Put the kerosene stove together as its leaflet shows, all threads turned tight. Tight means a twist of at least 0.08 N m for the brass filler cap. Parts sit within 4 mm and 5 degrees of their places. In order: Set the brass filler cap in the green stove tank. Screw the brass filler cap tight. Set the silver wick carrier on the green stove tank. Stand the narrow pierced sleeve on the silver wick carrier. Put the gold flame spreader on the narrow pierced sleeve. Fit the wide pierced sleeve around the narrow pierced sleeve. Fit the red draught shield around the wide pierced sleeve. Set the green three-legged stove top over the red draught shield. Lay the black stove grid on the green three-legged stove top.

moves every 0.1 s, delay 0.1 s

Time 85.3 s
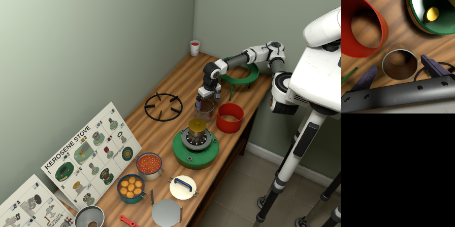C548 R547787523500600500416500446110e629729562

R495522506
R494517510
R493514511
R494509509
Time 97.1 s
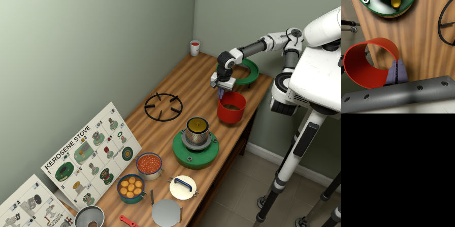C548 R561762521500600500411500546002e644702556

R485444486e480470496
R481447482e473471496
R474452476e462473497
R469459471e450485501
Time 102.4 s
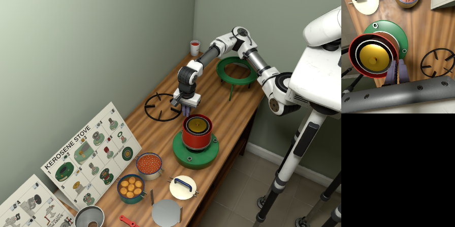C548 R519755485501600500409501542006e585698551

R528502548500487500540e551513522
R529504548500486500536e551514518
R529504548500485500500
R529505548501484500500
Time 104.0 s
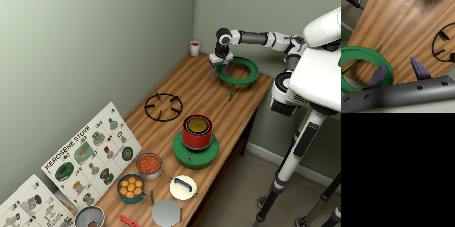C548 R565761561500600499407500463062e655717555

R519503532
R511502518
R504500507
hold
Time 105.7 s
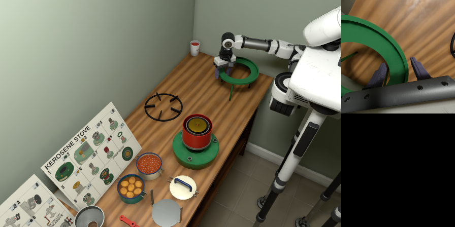C548 R571776572500600500409500459047e660726554

R500500500500500500460
R500500500500500500490
R500500500500500500490
R500500500500500500490
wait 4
R500491500
R499481499
R497469497
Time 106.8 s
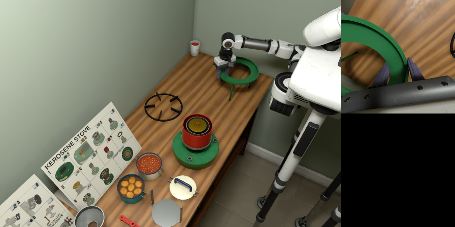C548 R571774572499600500409499459044e660725554

R493461493e490479504
R485456487e485469505
R478456481e479455504
R471459474e473455504
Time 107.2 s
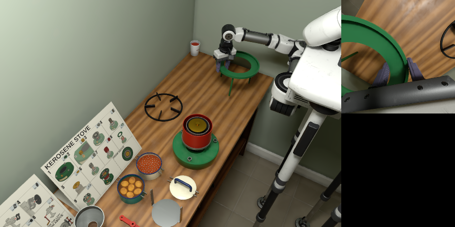C548 R567759568499600500409499460044e655714555

R467462469e468464505
R465467465e464474506
R465471463e462476505
R465474461e461477503
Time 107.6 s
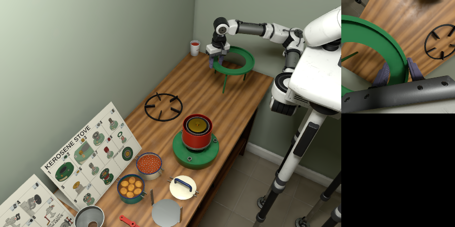C548 R554745556499600500408499460044e642702557

R465475460e459477501
R466476459e458478499
R468476457e456484499
R469477456e455486497
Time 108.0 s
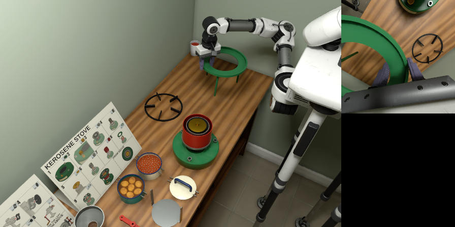C548 R540735540499600500408499460044e625694557

R470477455e456483493
R472477454e458479489
R474476453e459478486
R475476452
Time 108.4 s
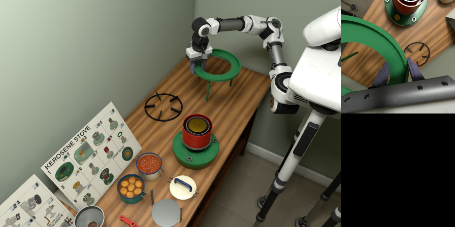C548 R528726521499600500408499460044e609687554

R477477452
R478477451
R480477451e452496482
R481477449
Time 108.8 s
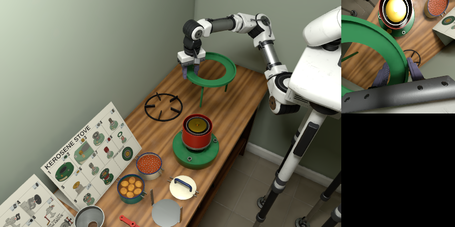C548 R519717502499600500408499460044e592682546

R483479448
R484482447e456495472
R486485446
R487494447
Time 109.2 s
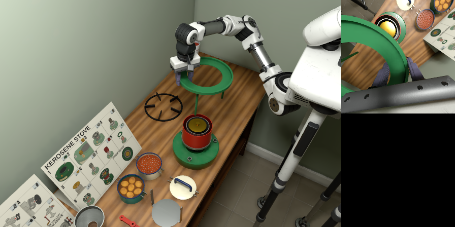C548 R512710480499600500408499460044e574680536

R489502450
R493514460e470510480
R496521472e474518488
R498523486e484517496
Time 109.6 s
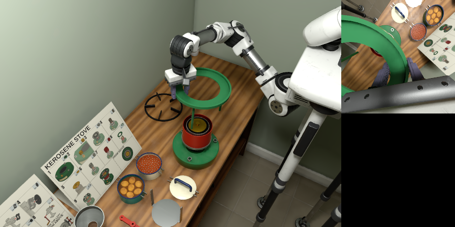C548 R508712462499600500408499460044e563683528

R499518495e493508499
R501509499
R501502501501500498500
hold
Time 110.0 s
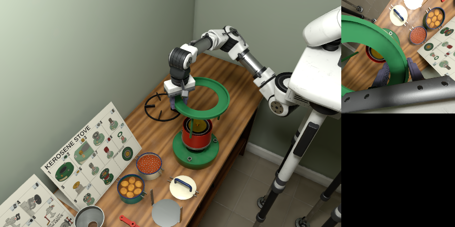C548 R507719459498600500409499459044e561685528

R500499500
R501499500501500498500
hold
hold
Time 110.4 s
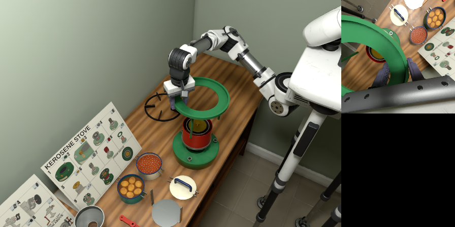C548 R507719459500600501409500459044e561685528

R500506501
R501515501501500498500
R501524502501500497500
R501528501e498513506
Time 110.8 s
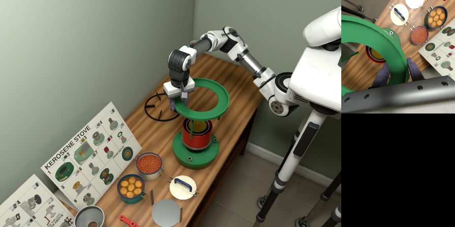C548 R507723460500600501409501459044e560688529

R500534501e498515507
R501539501e498517508
R501544500e497520508
R500544500e496521507
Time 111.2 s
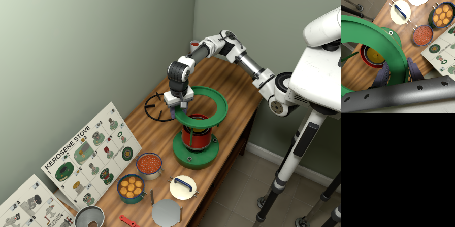C548 R507738460501600501409501459044e559695532

R500540500e496518505
R500533500e497514504
R501524500e498510502
R501516500500500498500e499507502
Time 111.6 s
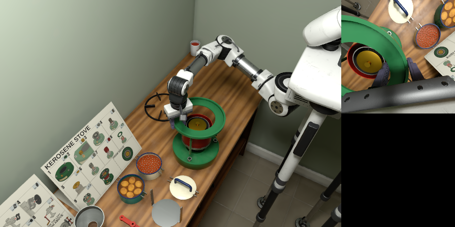C548 R507754460501600501409501459044e558702534

R501508500
hold
hold
hold
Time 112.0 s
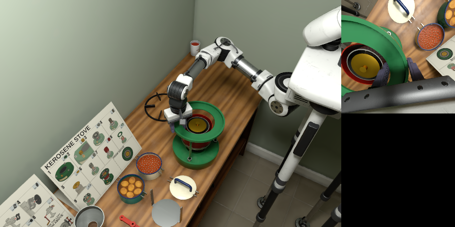C548 R507757460502600500409502459044e558703534

hold
R500503501
R500507501501501499500
R501510501
R501508501
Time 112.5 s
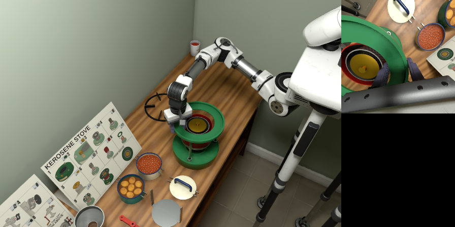C548 R507759460502600501408502460044e558704535

R501504501
hold
R500499500
hold
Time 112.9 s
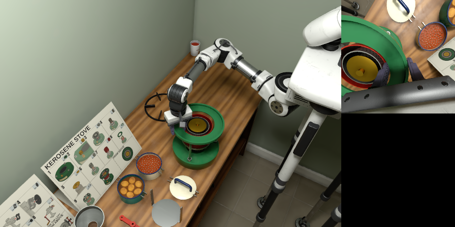C548 R507761460501600501408501460044e558705535

hold
R501500500500500501510
R501500500500500501508
hold
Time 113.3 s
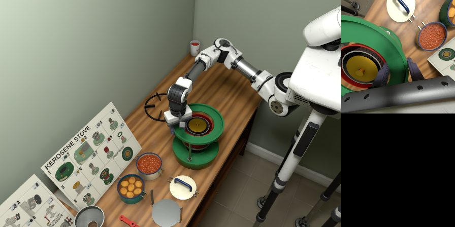C548 R507761460500600500408500460044e558705535

R500500500
hold
hold
hold
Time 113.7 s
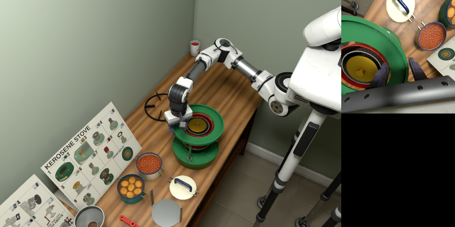C548 R507761460501600501408501460052e558705535

hold
R500484501
R498469503500501500474e503484497
R489460510500503500500e504480496
R478465520500506500500e504484497
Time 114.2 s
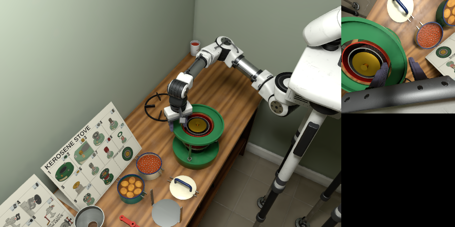C548 R506751462501600501408501462052e559700534

R469482531500509500500e503495501
R466501538500511500500e502504504
R467517541500512500500e503510507
R471525541500512500500
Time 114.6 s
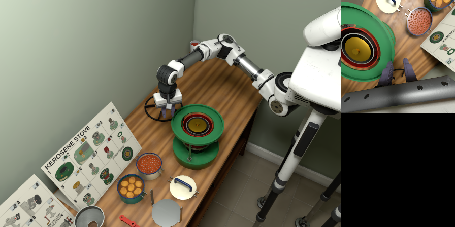C548 R493749476501600500403501475026e560700535

R476530542500513501500
R480532543500514501500
R484534543500514501500e507516511
R487535543500514501500e508515511
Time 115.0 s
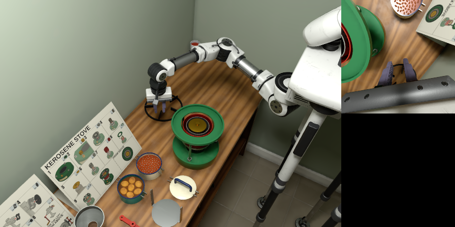C548 R485762493501600500400501493026e562708539

R491535544500514500500e510517512
R494535544500513500500e511518512
R498535545500512501500e513517513
R501534545501511501500
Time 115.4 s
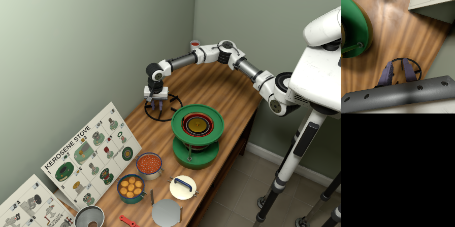C548 R482776510500600499401501511026e566715544

R504533546501510500500
R506532544500509500500
R508529539e516514511
R508522531
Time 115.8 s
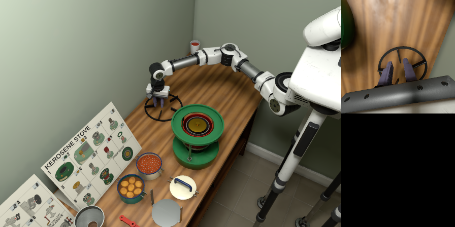C548 R484789528500600499403501523026e572722549

R504512518
R501504507
hold
hold
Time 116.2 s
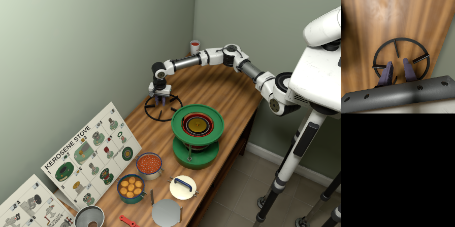C548 R485792533500600500403500523026e574723550

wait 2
R500512500
R501524500
R501534500500501500500
R500533501e497514498
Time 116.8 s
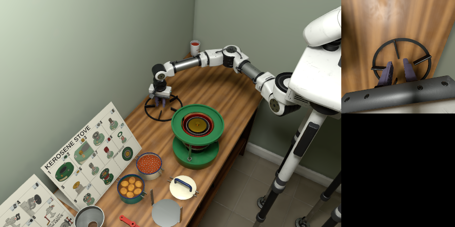C548 R485798533500600500403500523026e573728550

R500530500
R499524500501500501474
R500517500
R500508501500500500500
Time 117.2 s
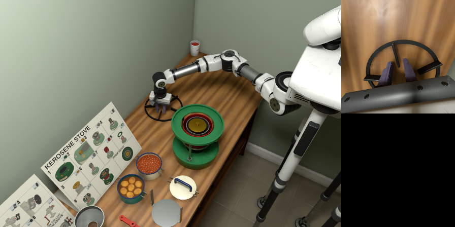C548 R485809533500600500403500523026e573732549

hold
hold
R500500499
hold
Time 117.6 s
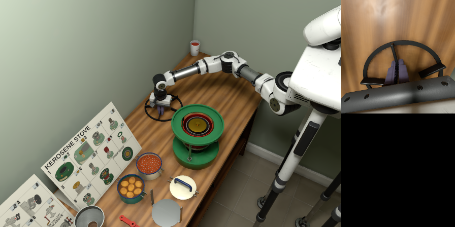C548 R485810533500600500403500523005e573733549

hold
R500500500
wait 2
R500484500
R500466500e502482503
R500449499501502500500e504472504
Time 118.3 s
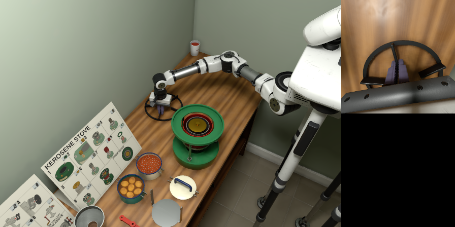C548 R485805533500600500403500524005e573730550

R502443497501503500500e502470502
R502440495500505500500e503468501
R504442493500506500500e503469500
R505443490500506500500e504470499
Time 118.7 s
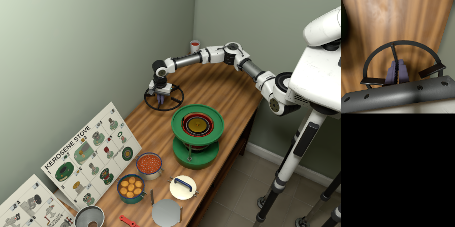C548 R486782531500600500405500530005e575718551

R507444486500506500500e504470498
R509446481500507500500e504471497
R511449477501507499500e503470495
R514454470501507499500e504473495
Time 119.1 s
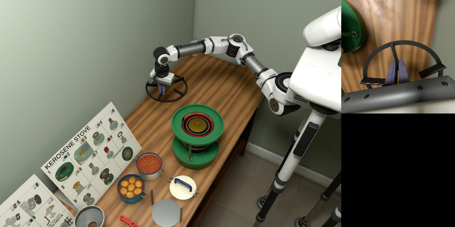C548 R490760524499600500408499539005e577706550

R517460464500508499500e504476495
R520468458500508500500e503479495
R522477454500508500500e502482495
R523488450500507500500e500485494
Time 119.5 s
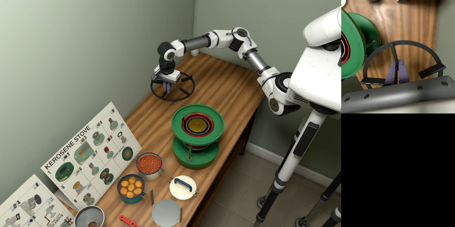C548 R497747508499600500413499549005e578697548

R524496449500507499500e497487493
R524502448500507499500e494490492
R524505448500507499500e488501494
R524506447500506500500e483510494
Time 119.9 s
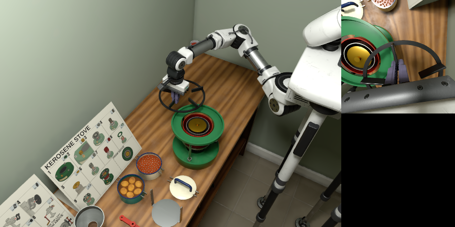C548 R507747487500600501418499558005e576694545

R524506448500505500500e481506491
R524506448500505500500e481497486
R523506449500504499500e481492483
R519508459e482496484
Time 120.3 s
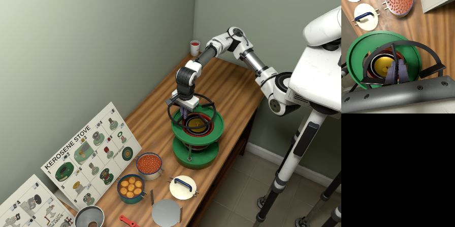C548 R517749466499600501423499564005e569694540

R514510471e483506489
R507507485e489509496
hold
R500499500
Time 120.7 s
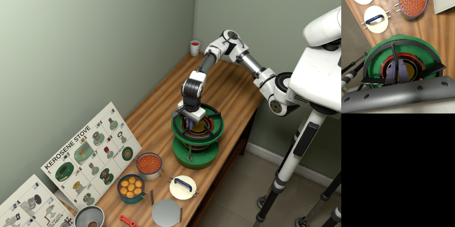C548 R520752458500600500423500564005e564696538

hold
hold
R501506501
R502512502500499500500
R502515502
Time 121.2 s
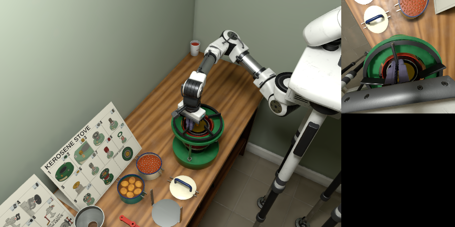C548 R521755459500600500423500563005e564697538

R501512501
R500507500
hold
hold
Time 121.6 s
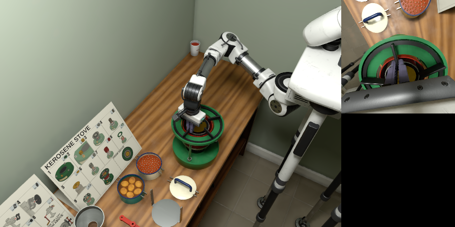C548 R521758459500600500422500563005e564699539

R500500500500500500517
hold
hold
hold
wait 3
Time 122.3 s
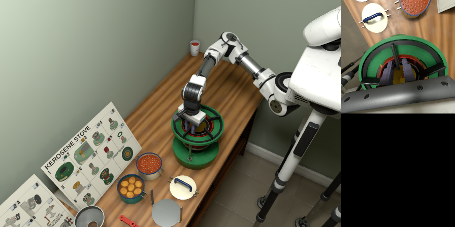C548 R521758459500600500422500563022e564699539

hold
R500488500500500500538
R500474500e504487498
R501462500e506481497
R504458500e507480496
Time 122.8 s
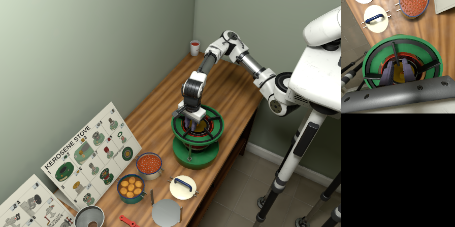C548 R521749459500600500422500563023e565695538

R514460500e511482500
R525466501e515484503
R530477501e516489506
R528488500e513494506
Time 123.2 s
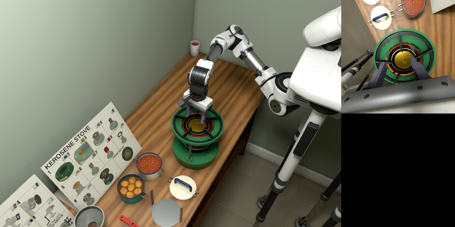C548 R529736459499600500422499563060e571689539

R517497500e507497503
R507499500
hold
hold
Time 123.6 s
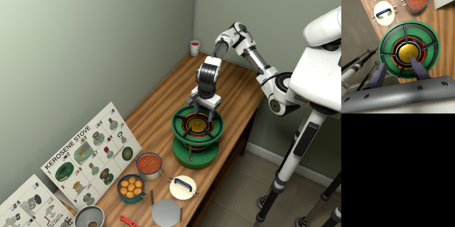C548 R533735459499600500422500563060e573688540

hold
hold
hold
hold
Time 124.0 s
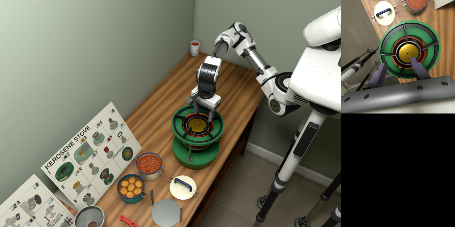C548 R533735459500600500422500563060e573688540

hold
hold
hold
hold
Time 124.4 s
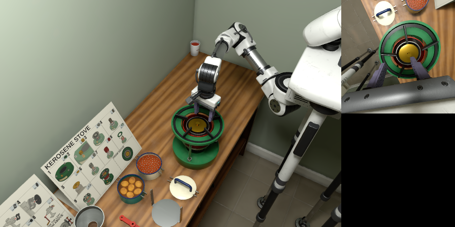C548 R533735459500600500422500563060e573688540

done
